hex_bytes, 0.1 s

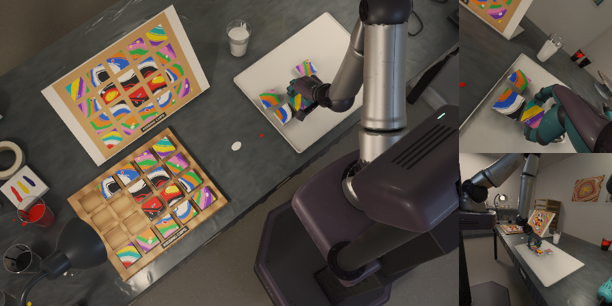R 212 1425 673, 0 100 0, -55 0 83, 50, tips 15 14 124, 24 79 125, 6 79 126, -9 40 66, -21 39 59. Base. Camera 1448, 0 94 34, 100 0 0

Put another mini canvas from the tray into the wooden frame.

8008008008008008008F18008108008007E98008007E8800800800800800800800800800800
